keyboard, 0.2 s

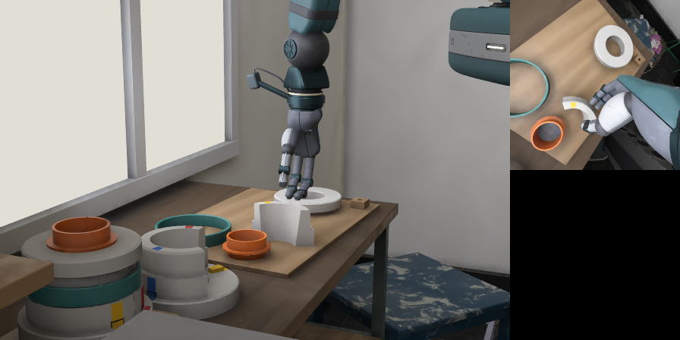R 56 302 1187, -27 80 -53, 36 60 71, 36, tips 15 21 124, 21 72 125, 5 72 125. Base. Camera 404, 0 22 97, 100 0 0

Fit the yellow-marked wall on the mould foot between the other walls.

> f14
